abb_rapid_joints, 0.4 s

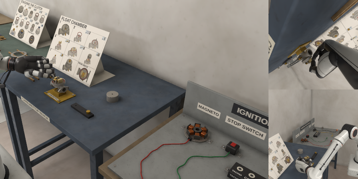R joints -61 51 79 -114 121 -19, 530 317 95, 15 -98 10, 93 10 -36, 0, tips 24 56 154, 27 75 157, 9 62 94, -14 60 84, -31 58 76. Torso joints 474. Camera -61 -750 717, 64 57 -51, 68 -73 4
MoveAbsJ [-60.6,51.0,79.0,-114.4,121.4,-19.5], vmax, fine, tool0;
g_MoveTo 0.0;
Set_thumb [24.0,56.0,154.3];
Set_index [26.8,75.0,157.0];
Set_middle [9.4,62.5,94.1];
Set_ring [-14.2,59.5,83.7];
Set_little [-30.7,57.8,76.0];
Set_torso [474.0];

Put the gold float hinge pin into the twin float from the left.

MoveAbsJ [-60.4,50.3,80.1,-114.3,120.9,-18.8], vmax, fine, tool0;
Set_thumb [24.2,59.1,152.6];
Set_index [27.4,71.9,155.2];
Set_middle [9.4,62.7,93.8];
Set_ring [-14.3,59.6,83.1];
Set_little [-30.3,58.0,75.7];
